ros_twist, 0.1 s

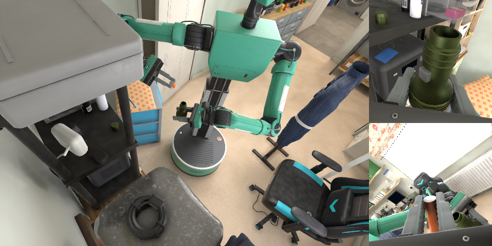R 467 -324 1475, 40 91 -10, 72 -38 -59, 17. L 474 -280 1298, -16 -94 -28, -98 18 -2, 48. Camera 1043 -282 2021, -58 5 -81, -10 99 13

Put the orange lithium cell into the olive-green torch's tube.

right_twist: {linear: {x: 0.023, y: 0.140, z: -0.021}, angular: {x: -0.06, y: -1.00, z: 0.93}}
right_gripper: {position: 0.000}
left_twist: {linear: {x: 0.000, y: 0.000, z: 0.000}, angular: {x: 0.00, y: 0.00, z: 0.00}}
left_gripper: {position: 0.038}
